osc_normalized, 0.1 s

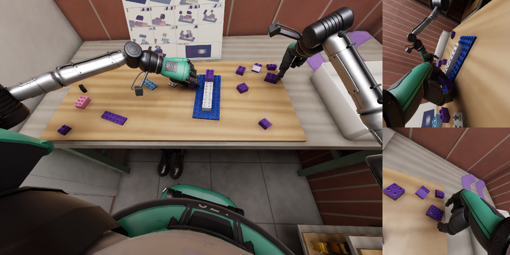R 645 -185 60, 1 0 -100, 98 -22 1, 32, tips 15 14 124, 15 79 125, 6 43 74, -10 40 66, -21 39 60. L 536 138 39, 46 -34 -82, 14 94 -31, 23, tips 15 -20 124, 15 -73 126, 6 -44 75, -10 -40 66, -21 -39 60. Base. Camera 141 19 421, 46 16 -87, 25 -97 -4

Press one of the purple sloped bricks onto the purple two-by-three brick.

[0.000, 0.000, 0.000, 0.000, 0.000, 0.000, 0.34, 0.000, 0.000, 0.000, 0.000, 0.000, 0.000, 0.000, 0.000, 0.000, 0.000, 0.000, 0.000, 0.000, 0.000, 0.000, 0.000, 0.000, 0.000, 0.000, 0.000, 0.000, 0.65, -0.003, -0.012, 0.000, 0.000, 0.011, 0.000, 0.000, 0.000, 0.000, 0.000, 0.000, 0.000, 0.000, 0.000, 0.000, 0.000, 0.000, 0.000]
